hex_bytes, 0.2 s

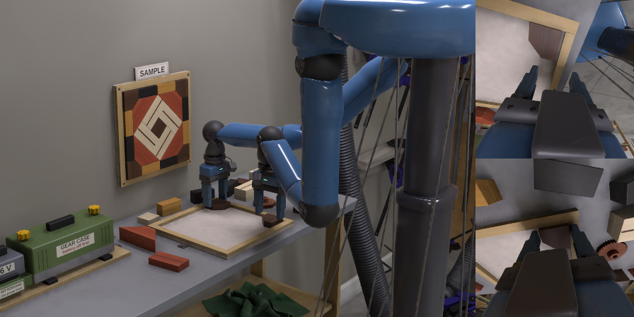R -71 817 2164, 0 100 0, 64 0 76, 64. L 95 782 1967, 1 100 1, 80 0 -59, 64. Base. Camera 852, 0 30 95, 100 0 0

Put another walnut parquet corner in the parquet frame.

7F08127AD8017FE7E53D5800800800800800800506800800800
